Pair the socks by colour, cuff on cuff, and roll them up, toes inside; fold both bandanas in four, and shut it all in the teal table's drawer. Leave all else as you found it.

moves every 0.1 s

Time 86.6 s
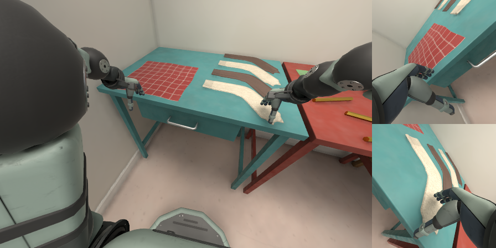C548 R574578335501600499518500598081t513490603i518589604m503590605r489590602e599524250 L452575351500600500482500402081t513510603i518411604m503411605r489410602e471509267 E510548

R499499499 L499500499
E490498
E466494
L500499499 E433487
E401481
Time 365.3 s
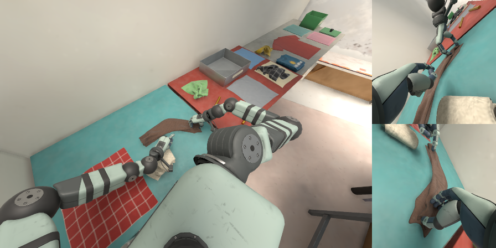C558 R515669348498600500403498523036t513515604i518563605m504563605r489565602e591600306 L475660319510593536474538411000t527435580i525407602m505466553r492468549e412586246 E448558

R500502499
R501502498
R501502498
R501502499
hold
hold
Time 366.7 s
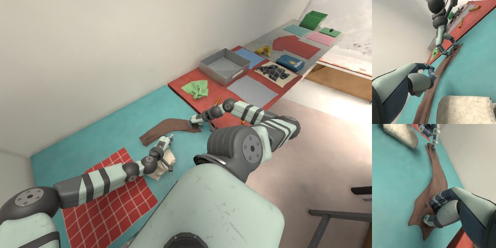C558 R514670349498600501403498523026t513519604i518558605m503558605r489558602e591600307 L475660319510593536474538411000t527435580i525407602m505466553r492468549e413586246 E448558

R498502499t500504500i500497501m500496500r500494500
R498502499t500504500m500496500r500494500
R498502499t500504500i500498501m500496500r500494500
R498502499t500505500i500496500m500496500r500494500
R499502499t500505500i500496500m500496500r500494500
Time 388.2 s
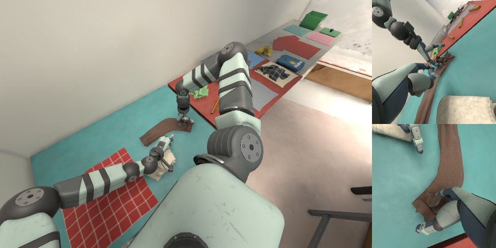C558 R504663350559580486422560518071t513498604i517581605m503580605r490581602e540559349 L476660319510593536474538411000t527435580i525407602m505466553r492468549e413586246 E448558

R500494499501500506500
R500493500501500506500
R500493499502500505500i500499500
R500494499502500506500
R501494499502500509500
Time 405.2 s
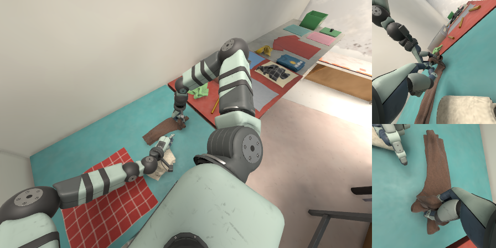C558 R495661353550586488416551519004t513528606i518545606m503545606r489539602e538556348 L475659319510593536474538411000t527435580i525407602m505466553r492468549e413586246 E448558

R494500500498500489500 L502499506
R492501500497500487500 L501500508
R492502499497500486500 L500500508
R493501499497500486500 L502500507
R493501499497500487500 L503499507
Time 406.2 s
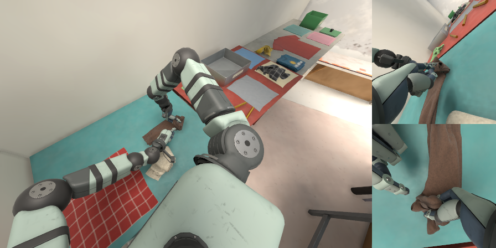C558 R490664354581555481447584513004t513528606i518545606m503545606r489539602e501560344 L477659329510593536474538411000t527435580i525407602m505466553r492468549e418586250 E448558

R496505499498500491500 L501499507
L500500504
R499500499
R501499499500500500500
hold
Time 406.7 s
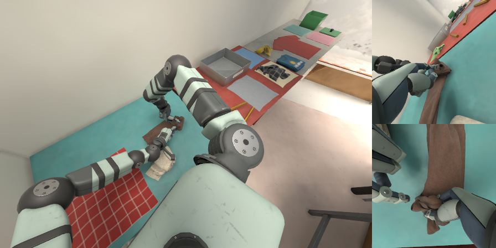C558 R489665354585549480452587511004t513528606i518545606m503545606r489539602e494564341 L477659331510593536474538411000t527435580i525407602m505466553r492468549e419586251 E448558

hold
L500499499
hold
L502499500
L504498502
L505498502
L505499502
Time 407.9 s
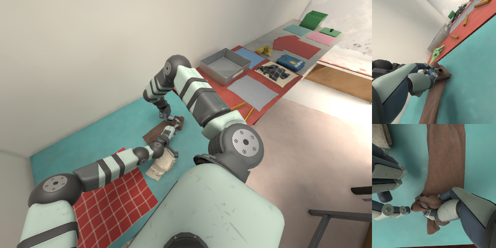C558 R489665354585549480452587511004t513528606i518545606m503545606r489539602e494564341 L481659334511593536474538411000t527435580i525407602m505466553r492468549e423587253 E448558

L505498502
L504499502
L504499502
L505499502499500500500
L505499502
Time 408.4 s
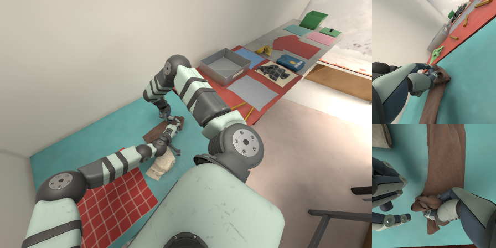C558 R489665354585549480452587511004t513528606i518545606m503545606r489539602e494564341 L484659336511593535474537411000t527435580i525407602m505466553r492468549e425587255 E448558

L505499502
L505499502
L503500502
L500502501
L499504500
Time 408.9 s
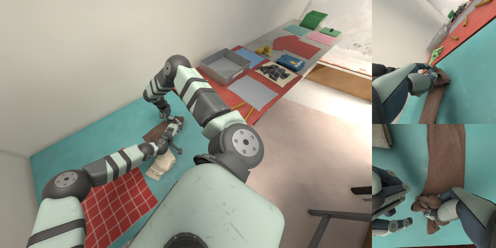C558 R489665354585549480452587511004t513528606i518545606m503545606r489539602e494564341 L485660337511593535474537411000t527435580i525407602m505466553r492468549e427588256 E448558

L499504500
L499504500
L498505500e501508498
L499505500e501510497
L499504501e501510497
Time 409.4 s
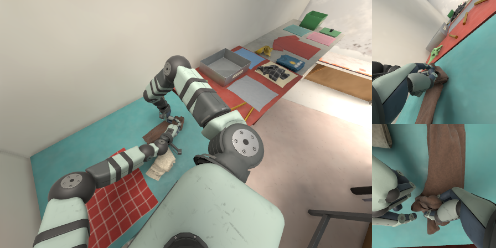C558 R489666354585549480452587511004t513528606i518545606m503545606r489539602e494565341 L484663338511593535474537411000t527435580i525407602m505466553r492468549e428591255 E448558

L499504501
L499504500
L499504500e501508498
L499504500e501508498
L497503500e501506499
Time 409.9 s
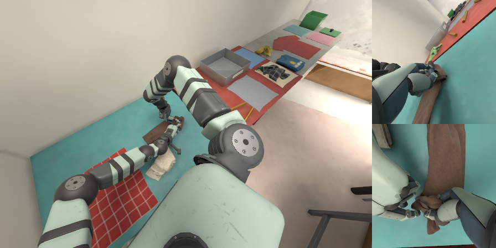C558 R489666354585549480452587511004t513528606i518545606m503545606r489539602e494565341 L483666339510593535474537411000t527435580i525407602m505466553r492468549e428595254 E448558

L497503500
L496504500
L497504499
L497503499
L496503500
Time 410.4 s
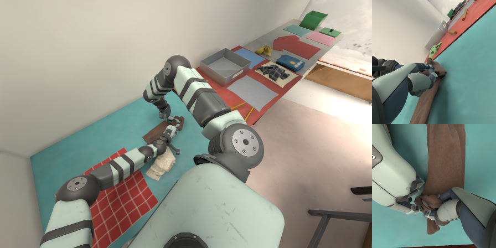C558 R489666354585549480452587511004t513528606i518545606m503545606r489539602e494565341 L481668339510593535474537411000t527435580i525407602m505466553r492468549e428597254 E448558

L496504500
L496504500i499501501
L496504500i498501501
Li497502501
hold
R501498498 Li496503501
hold
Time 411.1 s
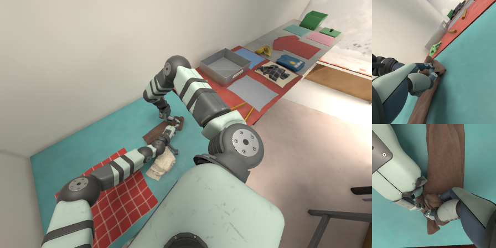C558 R489666354585549480452587511004t514529606i518547606m503545606r489539602e494565341 L480670340511593536474537411000t527435580i526406601m505466553r492468549e429598253 E448558

L498501499i496503501
R501497498t500511496i499495498m500499499r499505501 L497503500i496504501
R501495497500500501500t499495499i499509500m500513500r498516502 L497505500
R502494497501500503500t499482499i499517499m500520500r498527501 L497507499500498501500
R502493498501500503500t498477499i500519498m500522499r500527500 L497507499i496504502
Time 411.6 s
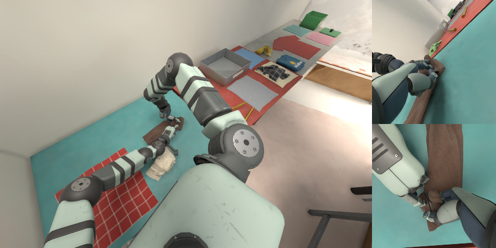C558 R489664354583552481450586512027t513521605i518562607m503559606r487558604e496563342 L479672340510593536475538411000t527435580i524407601m505466553r492468549e429599253 E448558

R500493499501500505500t499481499i500516497m500516499r501517499 L498505500
R497493499501500507500t500491499i500510497r502509499 L499505499
R495493500502500508500t500497500i500505498e518495507 L500504499
R495493500502500509500r501502499e520494507 L499504499
R496492501503500511500i500498501 Li501503501
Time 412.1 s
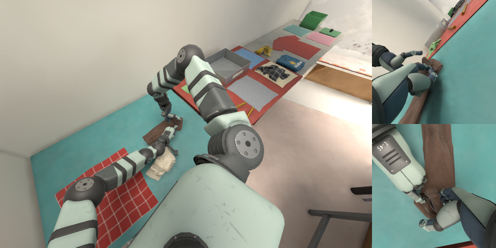C558 R486662355575564483438577515053t513508604i518576603m503571605r489571602e504559345 L478674340510593536475538411000t527435580i522407602m505466553r492468549e430600253 E448558

R496492501503500512500i500496502 Li501503501
R495492500503500513500i500495502 Li501503501
R495492500503500513500 Li501503501
R499490501503500515500
R503488501504500516500
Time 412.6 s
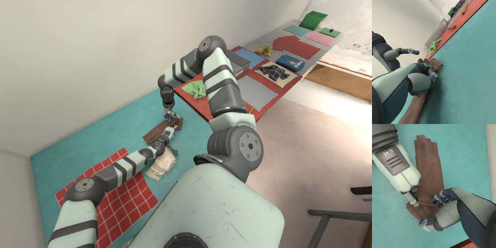C558 R484658356555582487420557519050t513508604i518571606m503571605r489571602e521554348 L478674341510593537475538411000t527435580i523407602m505466553r492468549e430601253 E448558

R505487500504500517500 Li501504502
R505487500504500517500
R505488500504500517500
R505488500504500516500
R509492499504500516500
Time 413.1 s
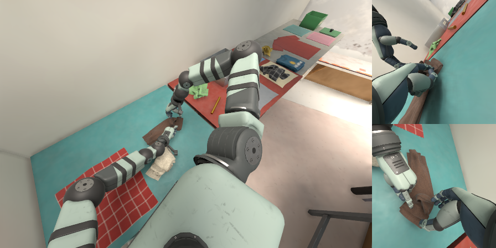C558 R485652356529595493407530522050t513508604i518571606m503571605r489571602e548557346 L478674341510592537475538411000t527435580i524407602m505466553r492468549e430601253 E448558

R514497498504500516500
R516500497503500515500 Li501505501
R514501496503500514500e551573466
R513501495503500514500
R517501496503500514500
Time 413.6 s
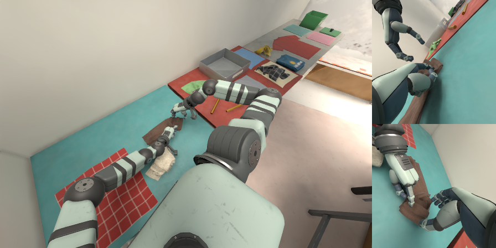C558 R491652355498600500403497522050t513508604i518571606m503571605r489571602e577589330 L478674341510592537475538411000t527435580i524408602m505466553r492468549e429601253 E448558

R516501496503500515500
R517502497504500516500 L501501498i500504501
R514500498504500513500
R508500499
hold
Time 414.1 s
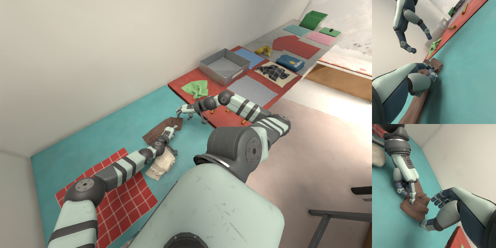C558 R496652355477597506405477522050t513508604i518571606m503571605r489571602e586604311 L477674341510593537475538411000t527435580i524408601m505466553r492468549e429601254 E448558

R499500499500500500500
hold
Li500504502
Rt503501501i500502500
R500499499t522512500i501512498m500508501r500503500
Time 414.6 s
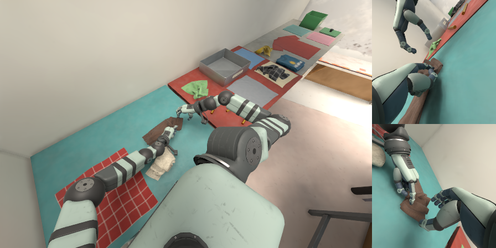C558 R496652355477597506405476522050t514508605i518571606m503571605r489571602e587604311 L478674341510593537475538411000t527435580i524407602m505466553r492468549e430601253 E448558

Rt541533491i503532491m500526500r499511500
Rt544552476i504541482m500545490r498528496
Rt523562463i504537479m501547482r497542484
Rt495554464i502520484m501532482r497538481
Rt484533477i501509492m501515488 Li500505502
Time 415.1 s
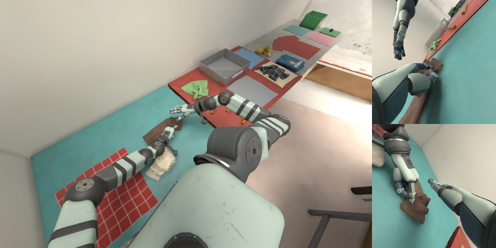C558 R496652355477597506405477522030t557579568i522618585m504625590r486616587e587604311 L478674341510592537475538411000t527435580i524408602m505466553r492468549e430601253 E448558

Rt487514491i501503496m500506494r499509492
Rt493504498r499503497
L501497497
Ri500499500 L500489496
Rt500501500i500499500r500501499 L500483496i500504501
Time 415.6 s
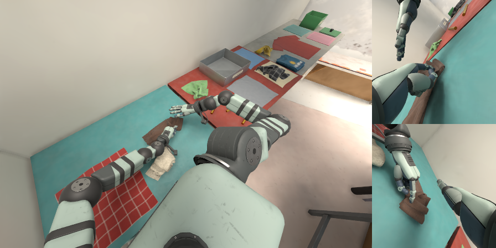C558 R496653355477597505405477522024t546587563i522617586m504629586r485622582e587604311 L478671340510593536475538411000t527435580i524411603m505466553r492468549e428599253 E448558

Rt500501499i500503496r501500500 L500480496
Ri500504495 L496481491i500497499
Rr500499500 L488485483500498500500e480490491
L482489477i500496499e476492486
L480490474499498500500i500498499e475489484
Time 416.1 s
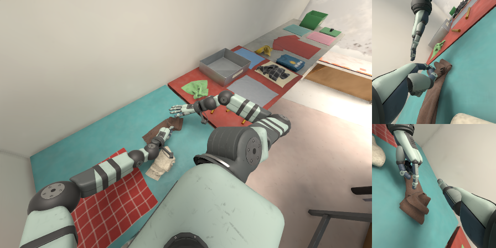C558 R496652355477597506405477522024t546588562i522618584m504629586r485621582e587604311 L472663332509593536477537410000t527435580i524409603m505466553r492468549e419592250 E448558

Ri500499500 L480492476499497500500e478491484
Ri500502497 L479496478500496500500
L478498480500495500500
L478499480500495500500
L483500484500496500500
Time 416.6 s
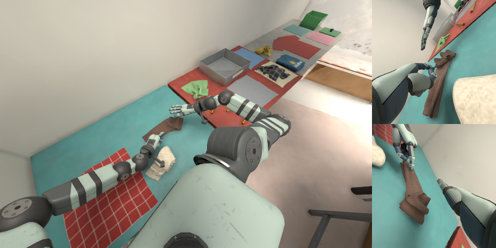C558 R496652355477597506405477522023t546588562i522618585m504629586r485621582e587603311 L460661321506593536484537408000t527435580i524408602m505466553r492468549e408588241 E448558

L492500492
L498500497
hold
hold
hold
hold
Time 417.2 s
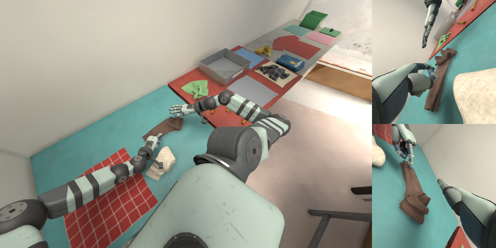C558 R496652355477597506405477522023t546588562i522618585m504629586r485621582e587603311 L459661320506593536485536408000t527435580i524408602m505466553r492468549e407588239 E448558

Rt508495503i500499500m500499501
Rt519475516i498491509m500491508r501496504
Rt514449531i497480515m500477515r502488511
Rt488428539i496476515m500471516r503480516
Rt456424529i497481511m500472512r503476515
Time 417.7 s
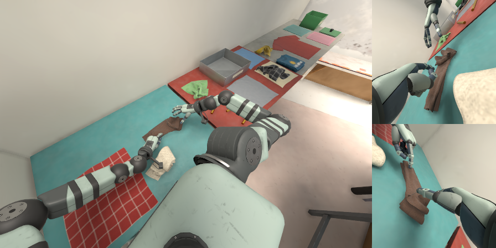C558 R496652355477597506405477522054t557533597i518594602m504604602r487607594e587603311 L459661320506593536485536408000t527435580i524408602m505466553r492468549e407588239 E448558

Rt455449514i499491504m500481505
Rt469468501r502487505
hold
Rt492493498
Rr500499501
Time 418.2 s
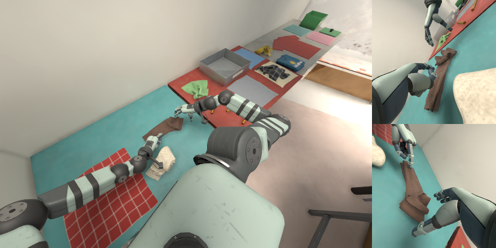C558 R496652355477597506405477522081t515490604i518589604m504590605r490590602e587603311 L459661320506593536485536408000t527435580i524408602m505466553r492468549e407588239 E448558

hold
hold
hold
R496501495499498493500t500501501i500498501m500498501r500498500 L500499499
R491503492497495487500
R489504492497494484500r500498500e482477538
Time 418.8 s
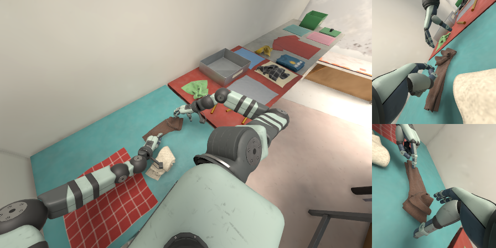C558 R495653354484599504403483520081t513490603i518589604m504589605r490589602e584599318 L459661321505593536485536408000t527435580i524408602m505466553r492468549e406588240 E448558

R490505492497494483500
R490504491498494484500
R492504491498495485500
R495506495499497489500
R499509498500499493500
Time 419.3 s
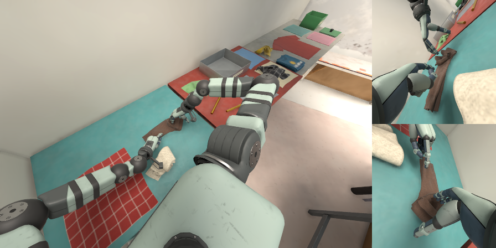C558 R491657350515599499402515509081t513491604i518587605m504588606r490588602e570576338 L459662320506593536485536408000t527435580i524408602m505466553r492468549e407588239 E448558

R501511499500500495500
R500511499499500496500
R499511499499500496500
R498511498500499496500
hold
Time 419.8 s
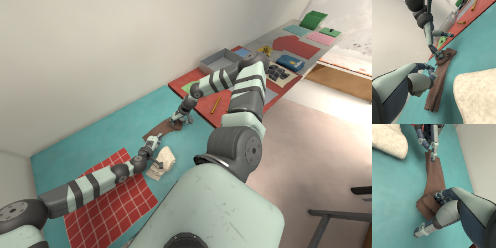C558 R492664350524597498403524509081t513491604i518587605m504588606r490588602e555563345 L459662320506593536485536408000t527435580i524408602m505466553r492468549e407588239 E448558

R500501498500500500500
hold
hold
hold
hold
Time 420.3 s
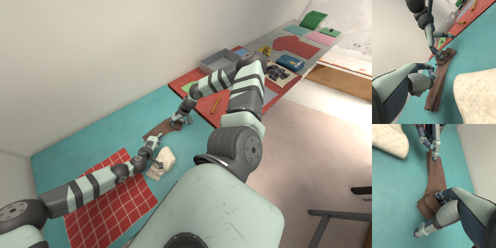C558 R492664349524597498403524509081t513491604i518587605m504588606r490588602e555563345 L459662320506593536485536408000t527435580i524408602m505466553r492468549e407588239 E448558

R503500500501501502500
R506501499501501504500
R508502499501501504500
R509502499501501504500
R511501500501502505500
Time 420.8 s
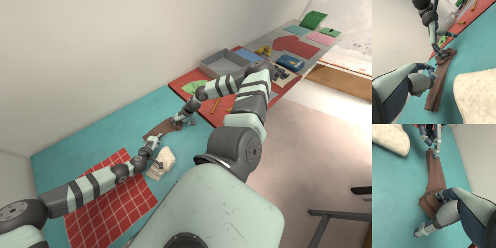C558 R495665350517599499402517511081t513491604i518587605m504588606r490588602e564569342 L459662320506593536485536408000t527435580i524408602m505466553r492468549e407588239 E448558

R511502498501502505500e541555471
R510503494500501506500e530548471
R513502495500501505500e522532474
R513501497501502505500
R512501498501502505500
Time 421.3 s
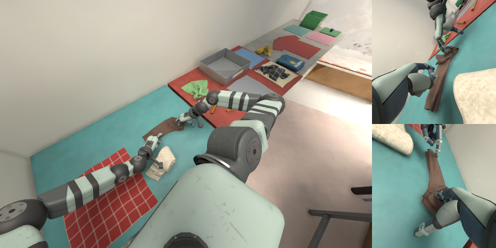C558 R499666349507600499401507514081t513491604i518587605m504588606r490588602e580592326 L459661320506593536485536408000t527435580i524408602m505466553r492468549e407588239 E448558

R512502498501502505500
R512502498501502505500
R511502498501502505500
R511501498501502505500
R507500499
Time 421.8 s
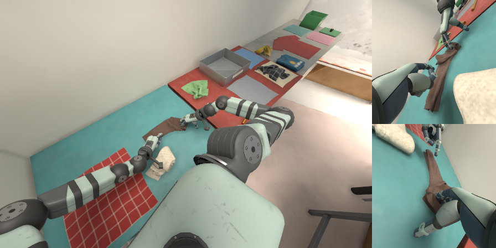C558 R506668349497600501402497518081t513491604i518587605m504588606r490588602e587597315 L459661321506593536485536408000t527435580i524408602m505466553r492468549e407588239 E448558

R503500499
hold
hold
hold
hold
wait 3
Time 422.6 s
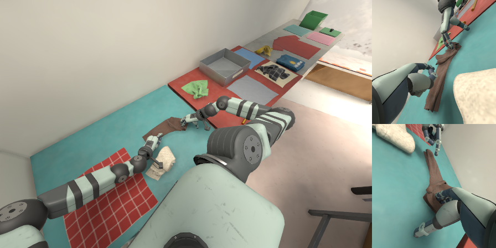C558 R506668349497600501402497518081t513491604i518587605m504588606r490588602e588597314 L459661321506593536485536408000t527435580i524408602m505466553r492468549e407588239 E448558

Re500493504
Re500486508
R499499498e498486510
R495498499500500499500e495490512
R491497500500500497500e491492516
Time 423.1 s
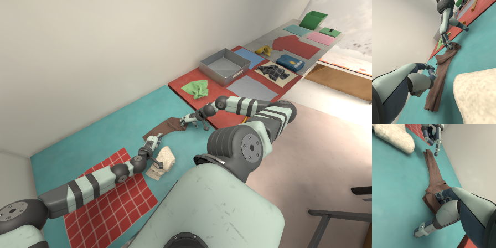C558 R505668349498600500402498518081t513491604i518587605m504588606r490588602e587592318 L459662321506593536485536408000t527435580i524408602m505466553r492468549e407588239 E448558

R489496501499501496500e489492518
R489496501499501495500e488492518
R490496500499500495500
R490496500499500496500
R488496501499501496500
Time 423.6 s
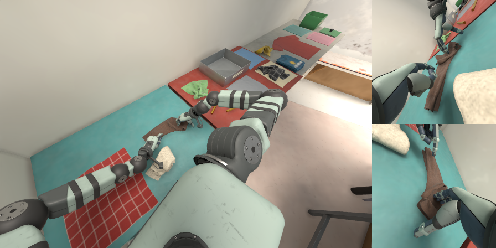C558 R499667350507600498402507519081t513491604i518587605m504588606r490588602e580588328 L459662320506593536485536408000t527435580i524408602m505466553r492468549e407588239 E448558

R486495501500501496500
R486495502500501496500
R486495502499501496500
R487495502499501496500
R486495501499500495500
